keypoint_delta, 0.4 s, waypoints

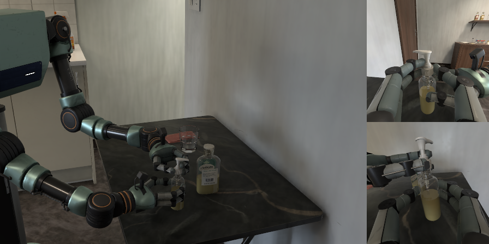R -20 579 967, 81 4 59, 58 9 -81, 33, tips 0 -23 145, 12 26 147, -12 29 146. L -14 527 973, 40 0 -92, -92 3 -40, 14, tips 0 17 144, 12 -13 146, -12 -16 146. Camera 1427, 0 36 93, 100 -1 0

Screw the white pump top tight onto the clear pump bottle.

R500500500508500489491497513t500525489i500478493m500480494 L500502500512500505487501494t500484493i500511495m500516493
